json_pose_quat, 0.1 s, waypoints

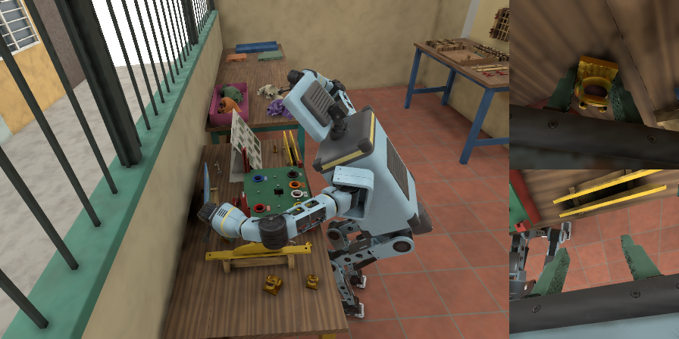R 402 -330 301, 0 0 -100, 34 -94 0, 66. L 569 374 18, -13 -28 -95, 91 -41 0, 42. Base. Camera 63 1210 1065, 30 -75 -58, -94 -32 -8
{"right": {"position": [0.402, -0.330, 0.301], "rotation": [0.002, 0.985, 0.174, -0.002], "gripper": 0.066}, "left": {"position": [0.569, 0.374, 0.018], "rotation": [0.083, 0.828, 0.538, -0.131], "gripper": 0.042}, "base": [0.000, 0.000, 0.000]}

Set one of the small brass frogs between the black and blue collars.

{"right": {"rotation": [-0.001, 0.985, 0.174, 0.001]}, "left": {"position": [0.569, 0.374, 0.037], "rotation": [0.084, 0.829, 0.538, -0.130], "gripper": 0.032}}
